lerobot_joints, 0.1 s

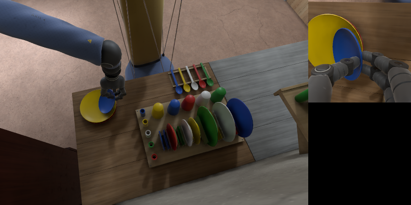R joints 97 53 -128 124 -69 -19 72, 547 -379 104, 1 -17 -99, 7 98 -17, 0, tips 0 -10 176, 15 11 177, -15 11 177. Torso joints 850. Base. Camera 983 -315 927, -37 14 -92, 33 94 1
{"j1.pos": 96.8, "j2.pos": 53.1, "j3.pos": -128.3, "j4.pos": 124.0, "j5.pos": -69.1, "j6.pos": -18.6, "j7.pos": 72.2, "grip.pos": 0, "thumb_x.pos": 0.0, "thumb_y.pos": -10.2, "thumb_z.pos": 175.9, "index_x.pos": 15.2, "index_y.pos": 10.9, "index_z.pos": 176.9, "middle_x.pos": -15.2, "middle_y.pos": 11.3, "middle_z.pos": 176.7, "t1.pos": 849.8, "forward.pos": 0.0, "left.pos": 0.0, "turn_left.pos": 0.0}

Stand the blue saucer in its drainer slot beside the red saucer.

{"j1.pos": 99.4, "j2.pos": 58.3, "j3.pos": -124.7, "j4.pos": 125.2, "j5.pos": -65.7, "j6.pos": -14.8, "j7.pos": 66.3, "grip.pos": 0, "thumb_x.pos": 0.0, "thumb_y.pos": 1.8, "thumb_z.pos": 170.3, "index_x.pos": 15.2, "index_y.pos": 3.7, "index_z.pos": 174.3, "middle_x.pos": -15.2, "middle_y.pos": 3.5, "middle_z.pos": 173.5, "t1.pos": 849.9, "forward.pos": 0.0, "left.pos": 0.0, "turn_left.pos": 0.0}
